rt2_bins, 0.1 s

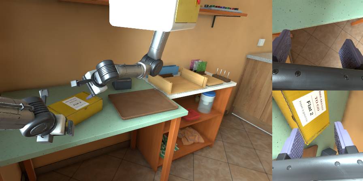R 294 44 168, 74 -6 -67, 66 -6 75, 60. L 222 264 118, 39 -51 -77, -80 -61 0, 94. Base. Camera -209 522 485, 42 -80 -42, -87 -49 6

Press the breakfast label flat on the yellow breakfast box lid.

1 128 128 128 128 128 128 93 128 128 128 128 128 128 0 128 128 128
